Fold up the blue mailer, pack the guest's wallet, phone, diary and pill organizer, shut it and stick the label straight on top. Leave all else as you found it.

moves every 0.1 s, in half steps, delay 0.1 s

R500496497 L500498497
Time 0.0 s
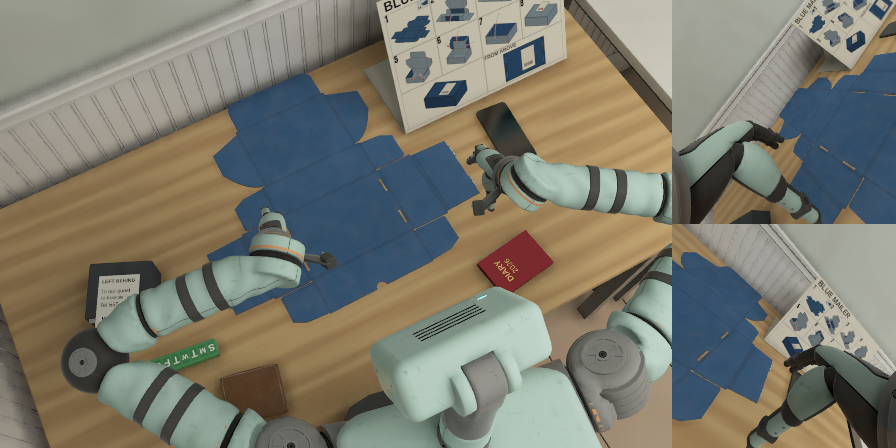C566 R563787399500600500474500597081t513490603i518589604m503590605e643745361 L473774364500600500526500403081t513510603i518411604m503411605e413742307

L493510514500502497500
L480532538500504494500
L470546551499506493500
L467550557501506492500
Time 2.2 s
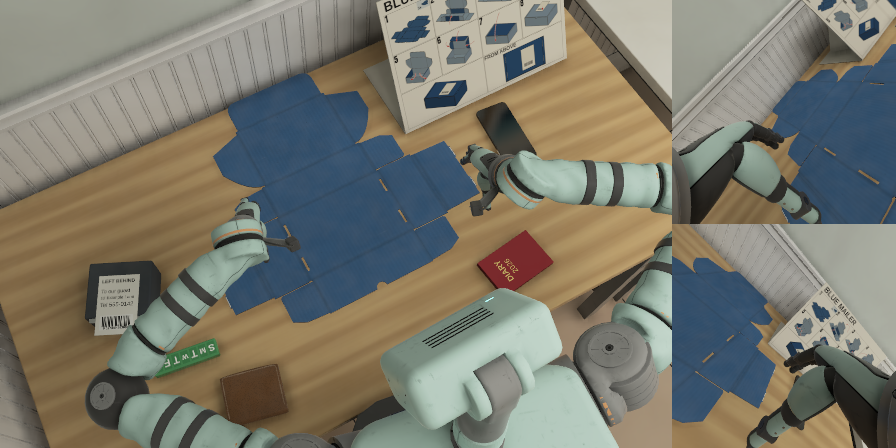C566 R561787400501600500468501595081t513490603i518589604m503590605e645745365 L462791377511599499525497403081t513510603i518411604m503410605e418760297

B482459551
B486467540
B493481523
hold
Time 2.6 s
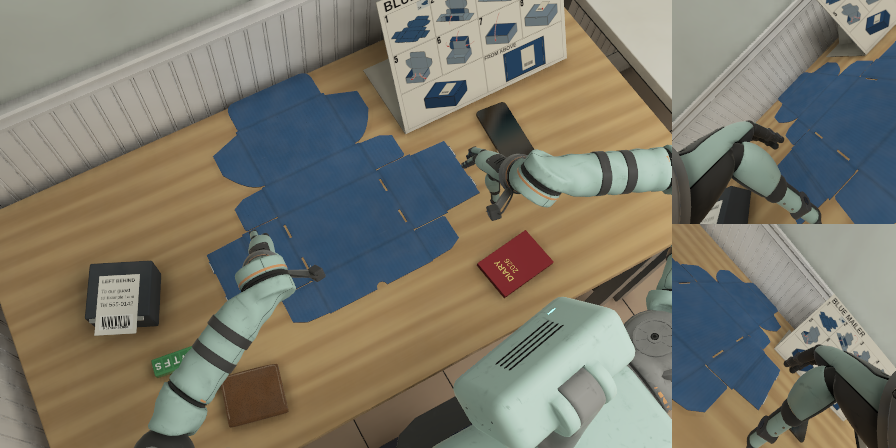C566 R563787399499600500453500588081t513490603i518589604m503590605e647745378 L469790361509600501540497408081t513510603i518411604m503410605e434760276

hold
hold
hold
hold
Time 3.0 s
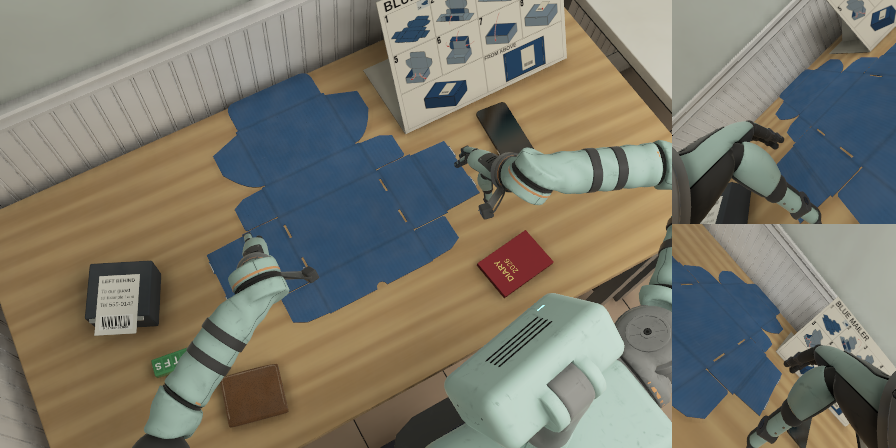C566 R560787399500600500453500588081t513490603i518589604m503590605e647745379 L466791361510599501540497409081t513510603i518411604m503410605e436760275

hold
hold
hold
hold
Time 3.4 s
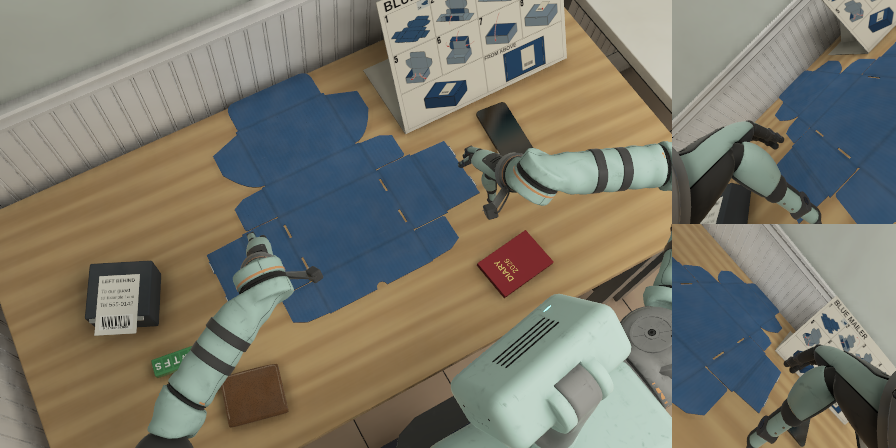C566 R561787399500600500453500588081t513490603i518589604m503590605e648745379 L468790361510599501540497408081t513510603i518411604m503410605e436760275

hold
Lm500501500
Li498500500m500513500
Li497500500m500540488
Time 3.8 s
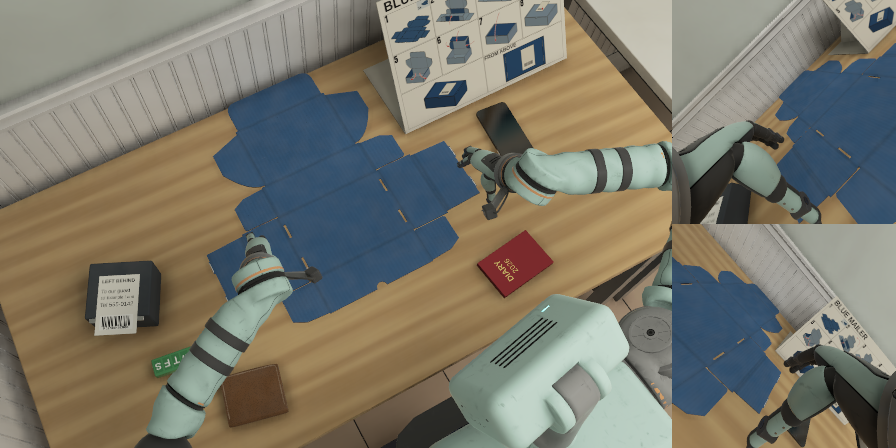C566 R561787399500600500453500588081t513490603i518589604m503590605e648745379 L467790361510599501540497408081t513510603i518411604m503411605e436760275

Li496500500m501547471
Li497500500m502537460
Li498500500m502517468
hold
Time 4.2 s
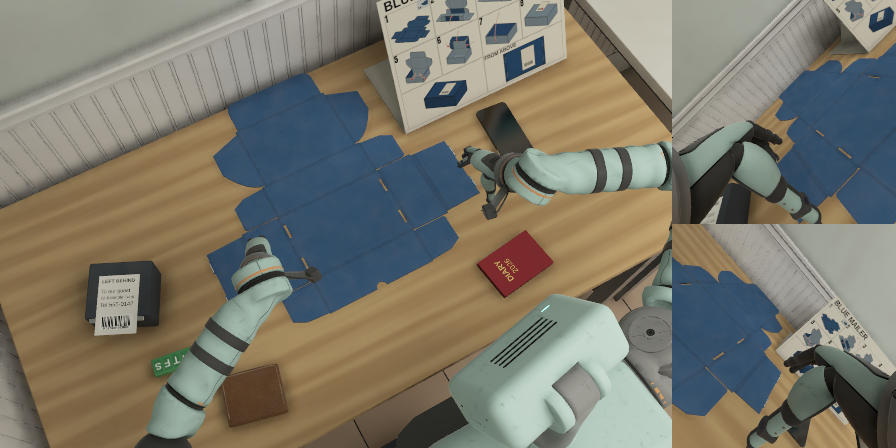C566 R561787399500600500453500588081t513490603i518589604m503590605e648745379 L467790361510599501540497408062t513510603i514411604m505461573e436760275

hold
Lm500500498
Rm500499500
Ri498500500m500487500
Ri497500500m500460488
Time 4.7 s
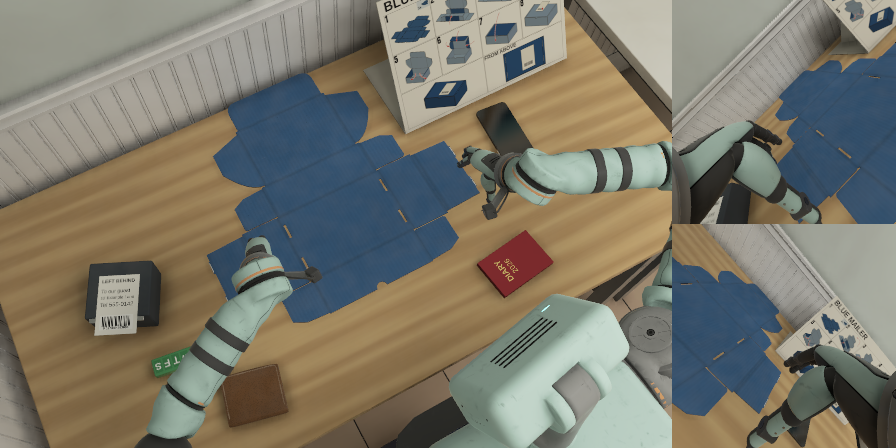C566 R561787399500600500453500588081t513490603i518589604m503589605e648745379 L467790361510599501540497408061t513511603i513411604m505463562e436760275

Ri496500500m501453471
Ri497500500m502463460
Ri498500500m502483468
hold
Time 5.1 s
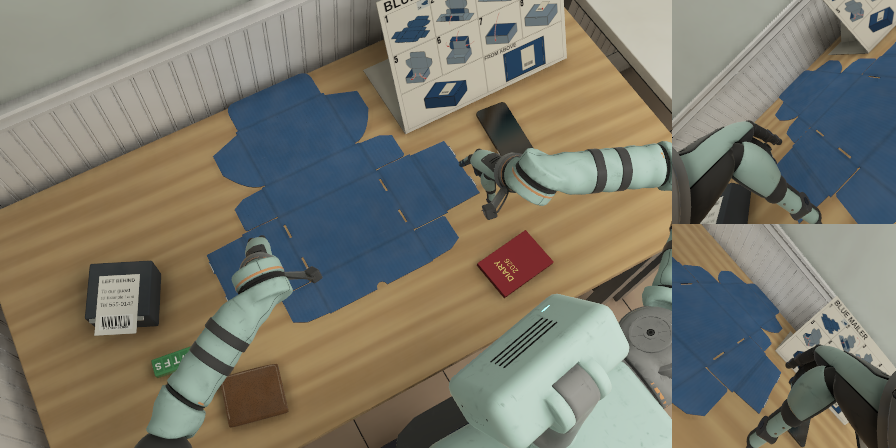C566 R561787399500600500453500588062t513490603i514589604m505539573e648745379 L467790361510599501540497408061t513511603i513411604m505463562e436760275

hold
Rm500500498
R500498497
R498500494495502504500
R492504488488506508500
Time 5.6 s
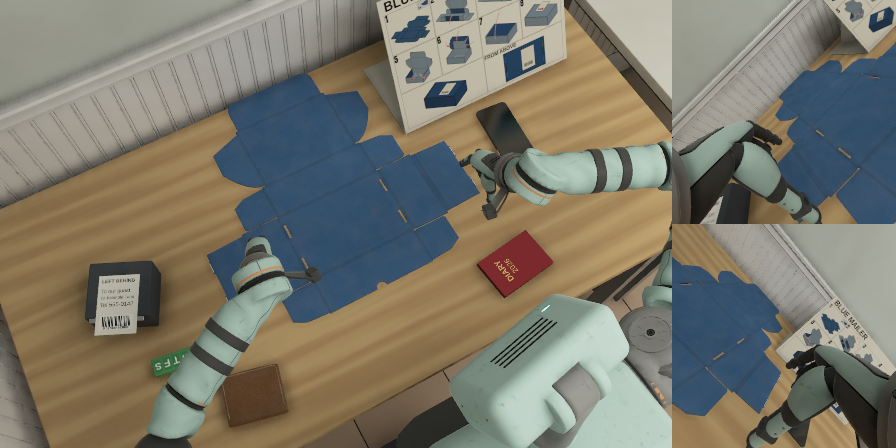C566 R561787399500600500453500588061t513489603i513589604m505537562e648745379 L467790361510599501540497408061t513511603i513411604m505463562e436760275

R487506482481510511500e493506504
R481508474472514516500e493506504
R473510468463518521500e491510505
R468510462453524524500e494514505
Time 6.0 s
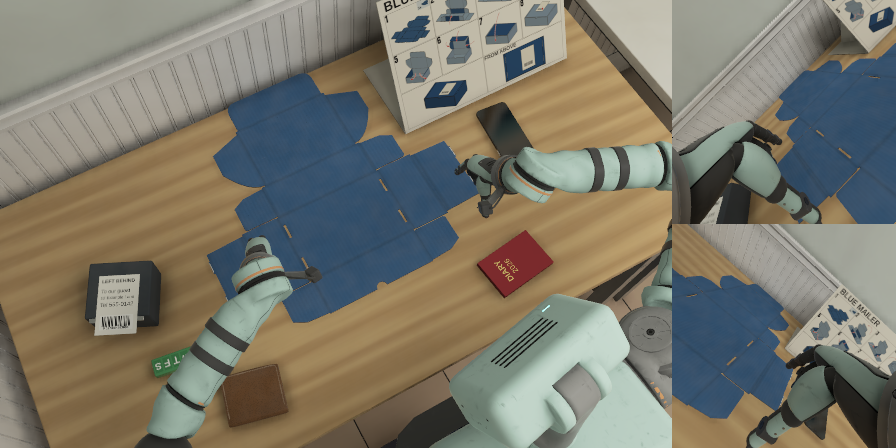C566 R558789395491598485459510591061t513489603i513589604m505537562e647746379 L467790361510599501540497408061t513511603i513411604m505463562e436760275

R463506456444530527500e490518506
R457498452435536529500e487520506
R451488452425542529500e487522506
R447478453415550530500e488524505
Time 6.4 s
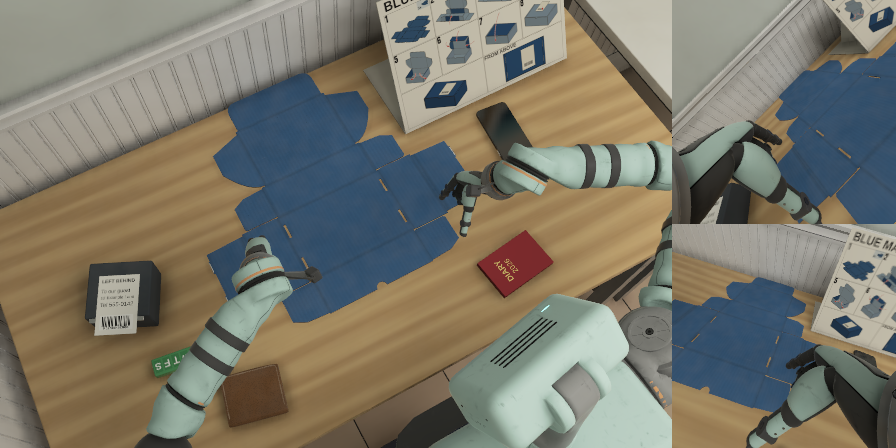C566 R548790384465580452475542587061t513489603i513589604m505537562e645750381 L467790361510599501540497408061t513511603i513411604m505463562e436760275

R444466458404556529500e485528504
R441454471393560525500e485530504
R442446487382564519500e485532504
R444440505373566514500e484532503
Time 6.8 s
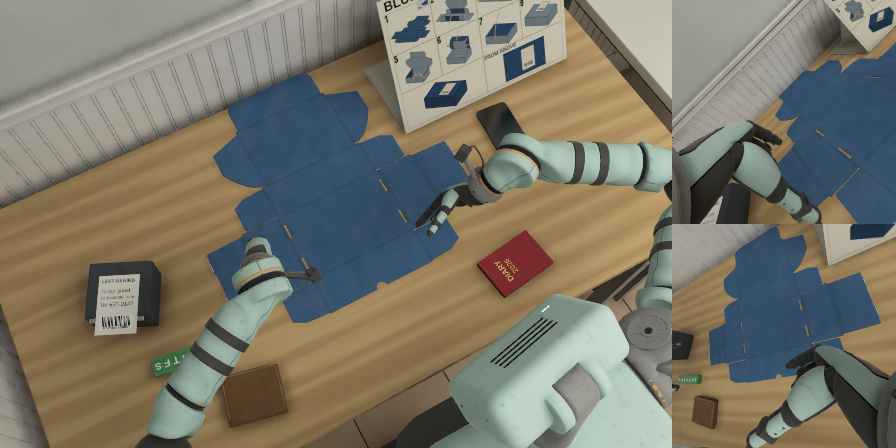C566 R534782375427525436491589544061t513489603i513589604m505537562e642755382 L467790361510599501540497408061t513511603i513411604m505463562e436760275

R450438524363566509500e486536502
R455442546352566505500e484538500
R463452568344562501500e486540499
R472464584339556502500e485540497
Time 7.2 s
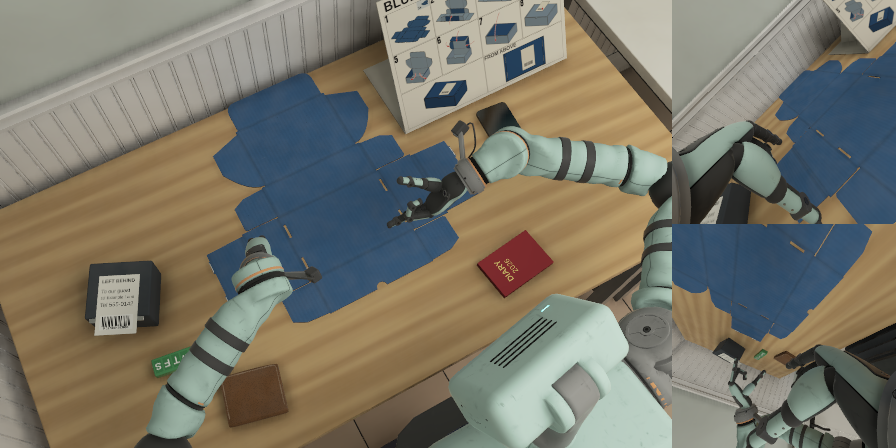C566 R521767383405473486484584449061t513489603i513589604m505537562e639762382 L467790361510599501540497408061t513511603i513411604m505463562e436760275

R481476598338552506500e483542496
R490486608343550510500e483538496
R499496613353550515500e482532497
R506504615364552516500
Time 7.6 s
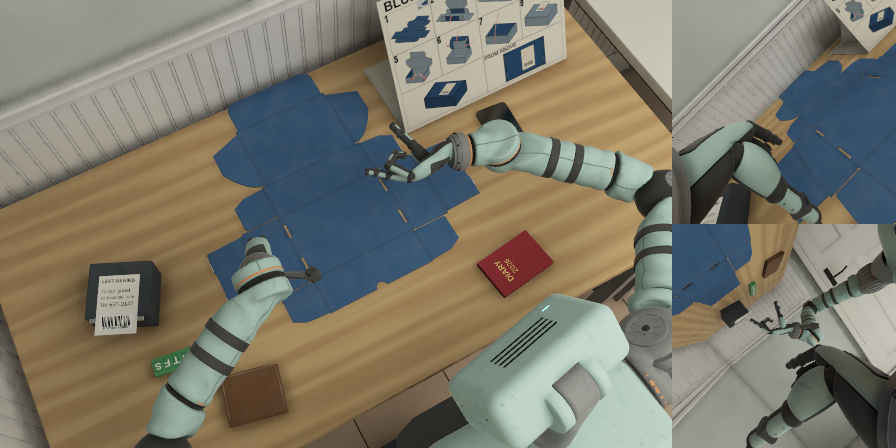C566 R517763407413497550451484414061t513489603i513589604m505537562e635769382 L467790361510599501540497408061t513511603i513411604m505463562e436760275

R514512609378554511500
R522522594392554505500e480518501
R529534575401550500500
R533544551410544493500e481510503
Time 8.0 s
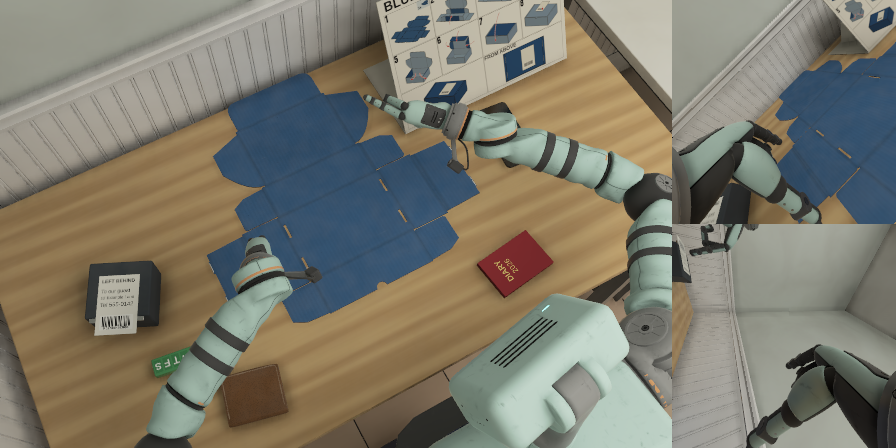C566 R520768431435547560434426487061t513489603i513589604m505537562e632772382 L467790361510599501540497408061t513511603i513411604m505463562e436760275

R536546527420538486500e483506501
R538546507429530481500e486502502
R540542495435524479500e487498503
R540538485442518478500e488498502
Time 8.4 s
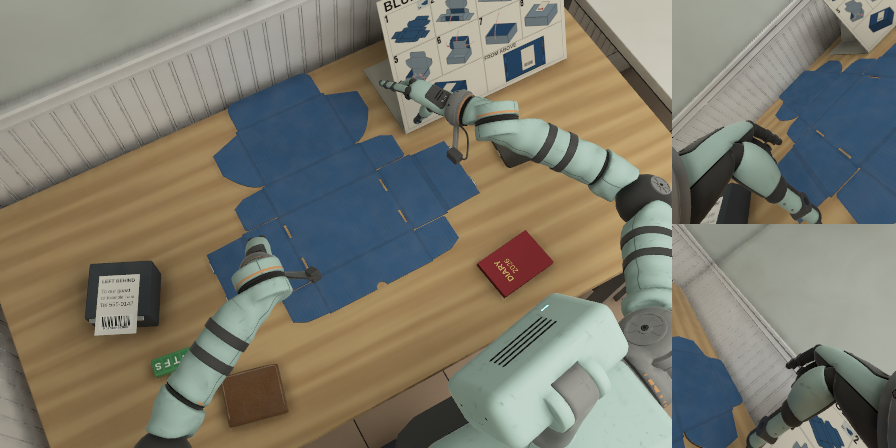C566 R528780438455583533433444550061t513489603i513589604m505537562e629773382 L467790361510599501540497408061t513511603i513411604m505463562e436760275

R540532479452516478500e490498503
R539526478458512478500e491498502
R536520477465508480500e491498502
R533512480472506482500e491496502
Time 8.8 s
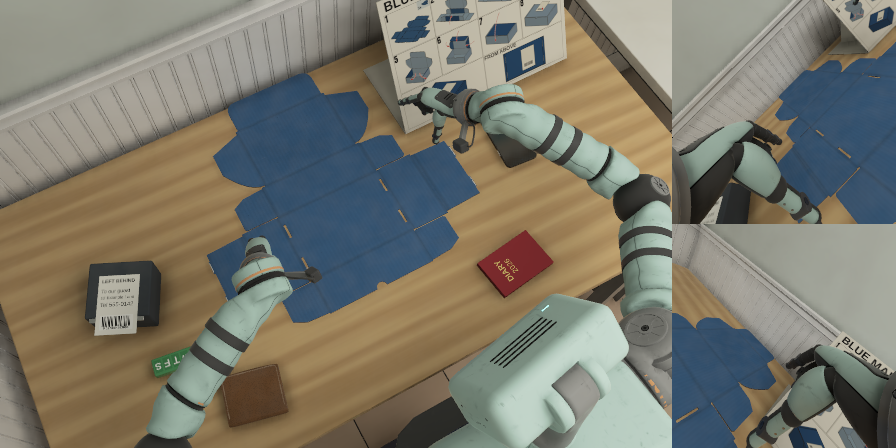C566 R537789433471596501435480573061t513489603i513589604m505537562e628773382 L467791361510599501540497408061t513511603i513411604m505463562e436760275

R529508481477506483500e493498504
R523504483483504486500e493498504
R518502487487502490500e493500501
R512498492492500494500
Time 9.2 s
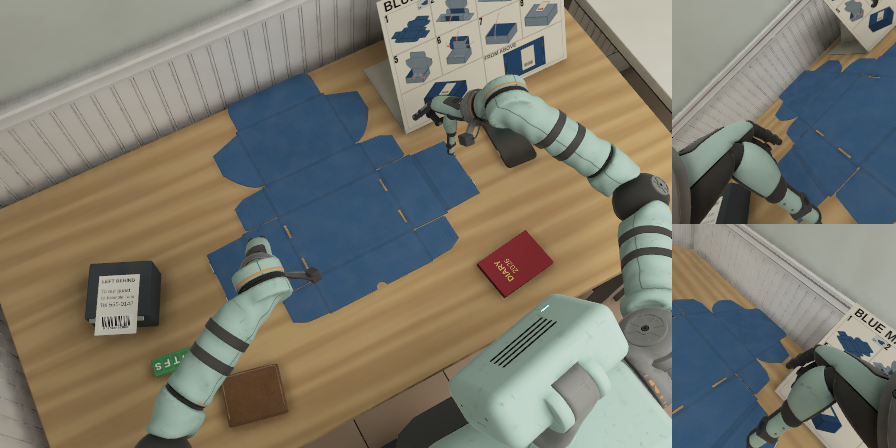C566 R543792429482597486437500578061t513489603i513589604m505537562e628773383 L467791361510599501540497408061t513511603i513411604m505463562e436760275

R506498495
hold
hold
R502496499
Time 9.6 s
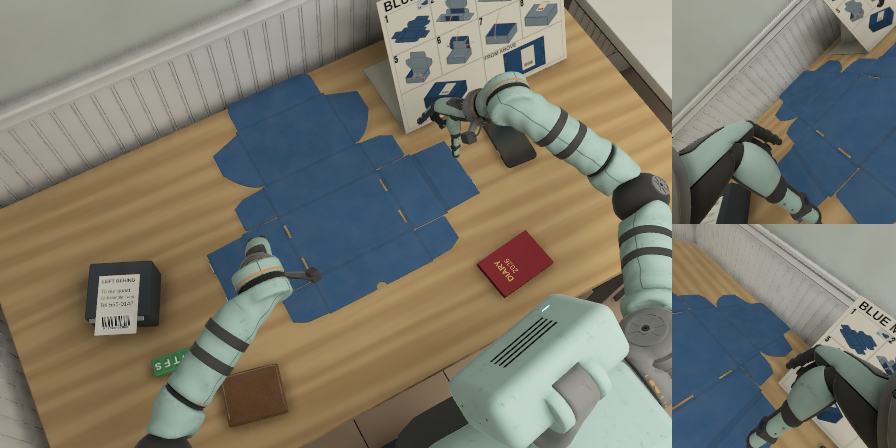C566 R545792428485597481437506578061t513489603i513589604m505537562e628772383 L467790361510599501540497408061t513511603i513411604m505463562e436760275

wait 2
R502494496
R502492496
R503494497
hold
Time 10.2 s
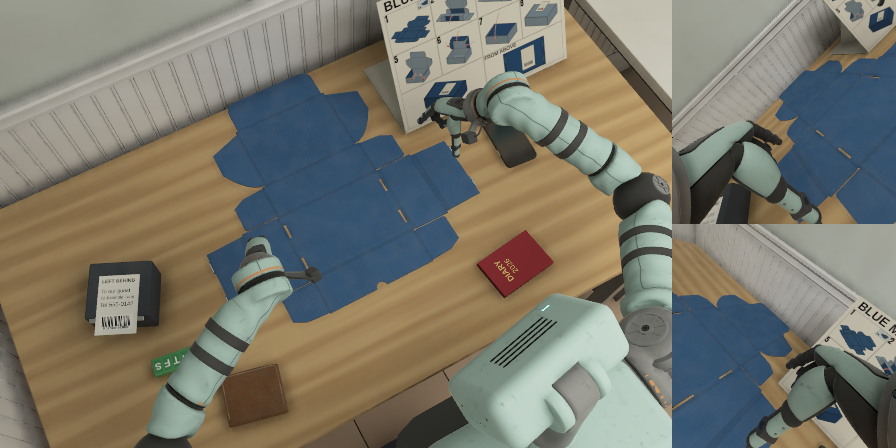C566 R546792427485597481437506578061t513489603i513589604m505537562e628772383 L467790361510599501540497408061t513511603i513411604m505463562e436760275

hold
R493520511 L475516529500504494500
R487542524 L450536558502508490500
R482550528 L440544569502510490500
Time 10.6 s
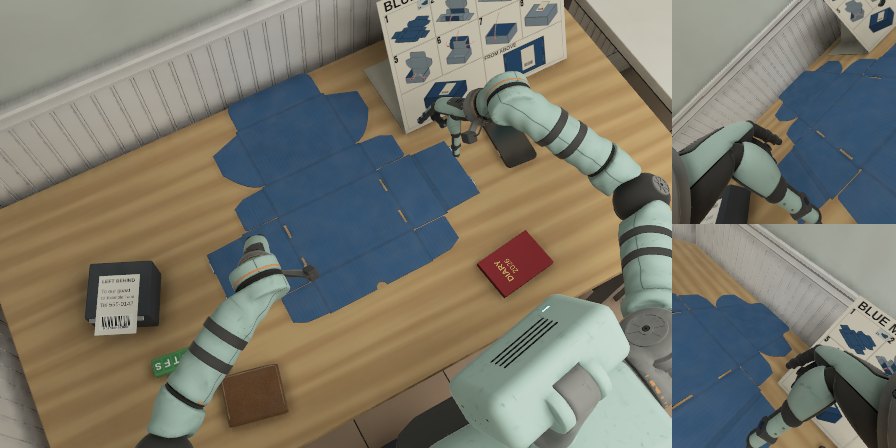C566 R545793428485597481437506578061t513489603i513589604m505537562e627773383 L465792363512599501539496408061t513511603i513411604m505463562e436762276

R484550527500502500500 L440544569504508489500
R490552522 L443546566504508489500
R493554514 L448550562505508490500
R495556507 L462564545505506493500
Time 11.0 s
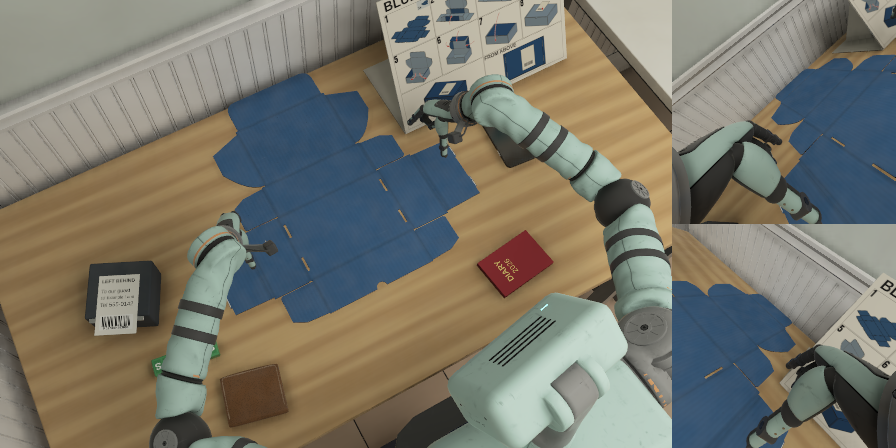C566 R542806435485597480438507578061t513489603i513589604m505537562e621778382 L452803379521598500532494405061t513511603i513411604m505463562e441770284

R498552501 L478576524
R502530499 L491550511
L498516501501500502500
R500498497
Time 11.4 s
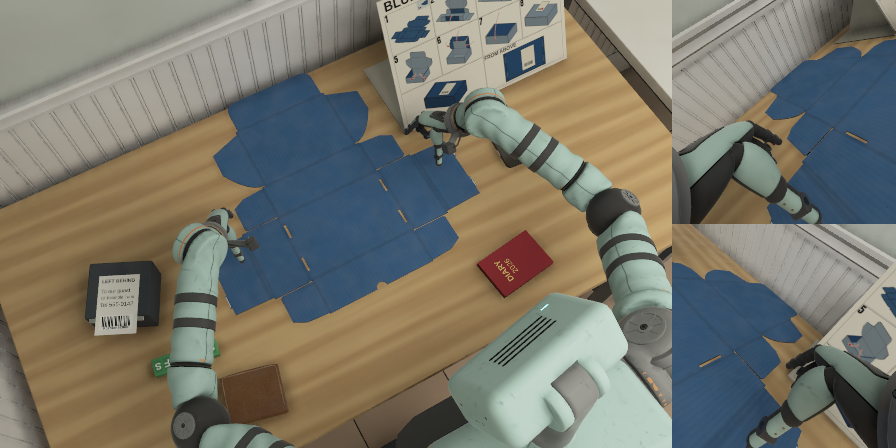C566 R541817436485597480438506578061t513489603i513589604m505537562e619782380 L447816387525597501529494404061t513511603i513411604m505463562e446777289

R500496497
hold
hold
R499514496 L503514500
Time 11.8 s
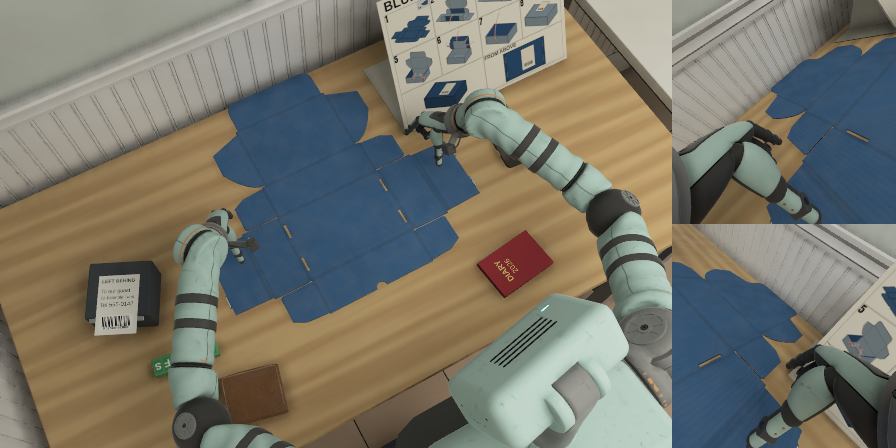C566 R541817436485597480438506578061t513489603i513589604m505537562e619782380 L446817386524597501529494404061t513511603i513411604m505463562e446777289

R498532494 L506530500502500499500
R496538495 L506538500
R497536497 L506536500500500500500
R495522494 L510522502
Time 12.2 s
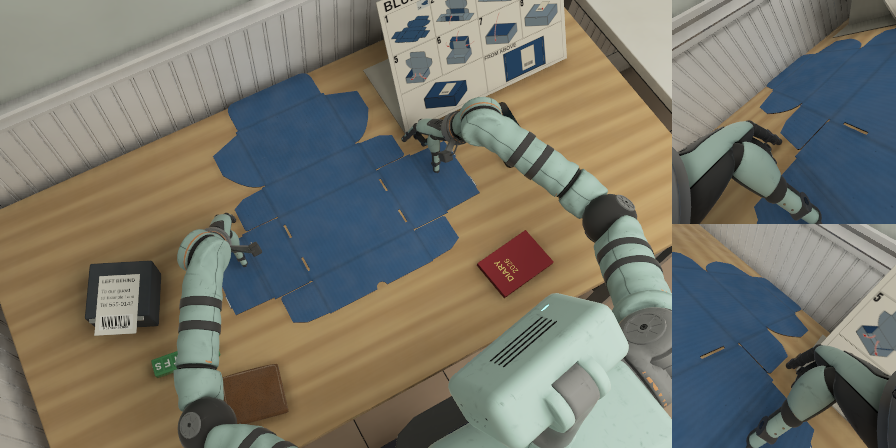C566 R540824436485597480438506578061t513489603i513589604m505537562e618785379 L447824387525597501528494404061t513511603i513411604m505463562e447780290

R491508492 L513508502
R487500490 L514500504
R485498489 L516498507
R491500492
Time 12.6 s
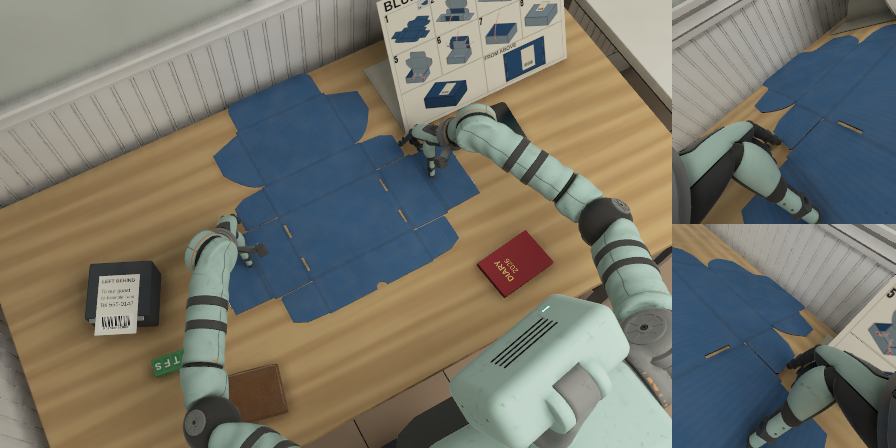C566 R538826434485597481438506578061t513489603i511589603m505537562e617787378 L449826388524597502529494404061t513511603i511411604m505463562e449782291

R495500494498498501500 L508500501
R501500489i505500501 L509500492i504499500
R506500482 L512500487i505500501
R509498474i506498501 L516498479i506501501
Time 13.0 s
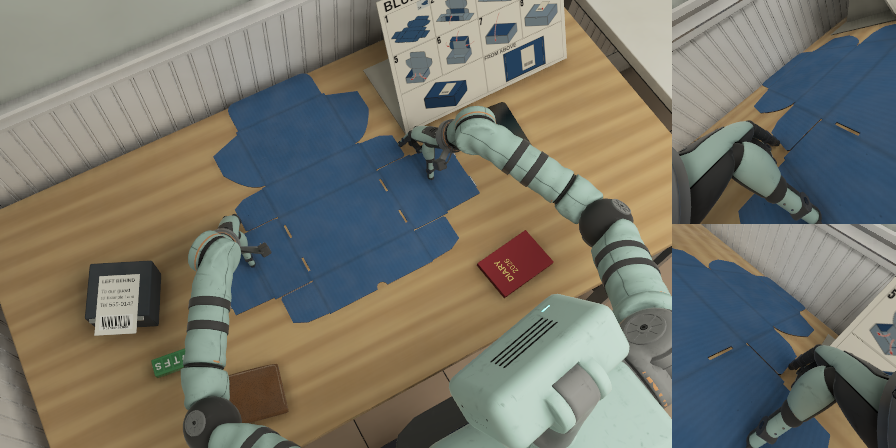C566 R538826433484597481438505579062t513489603i509591603m505537562e617787378 L451826388524597502530495405061t513511603i509410603m505463562e449782290

R511498470i507497502 L519498473
R507498471i507496502 L522498476i507502501
R502498475i508497502 L521498485i508502502
R497494484 L516494494
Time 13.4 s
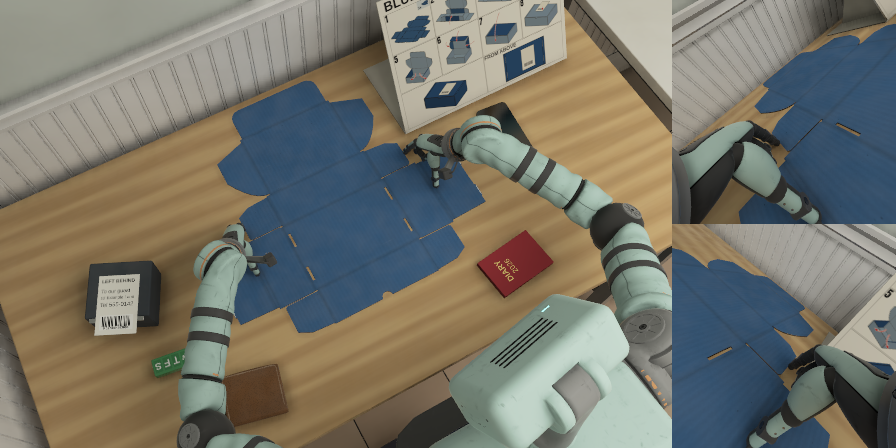C566 R540826428484597481439505579061t513489603i509590603m505537562e622789376 L453826383524597502530495405061t513511603i509411603m505463562e446783286

R495490491i509497502 L513488500i509502502
R494484492i510498502 L511484501i510501502
R492480491i511499501 L511480501
R491476489i511500501 L514478501i511500501
